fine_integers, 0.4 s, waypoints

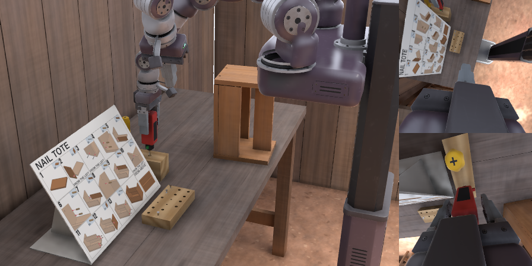R 554 -95 939, 1 0 -100, 2 -100 0, 71. L 319 245 1237, 4 -42 -91, -100 -7 -1, 0. Base. Camera -185 1350 1663, 33 -84 -42, -93 -36 0
55354,-9500,93950,31405,338,168,7093,31882,24517,123738,20545,-19204,4687,0,0,0,0

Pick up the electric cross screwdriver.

55391,-9483,91533,31418,334,274,7093,31865,24534,123730,20543,-19206,4685,0,-4,3,1
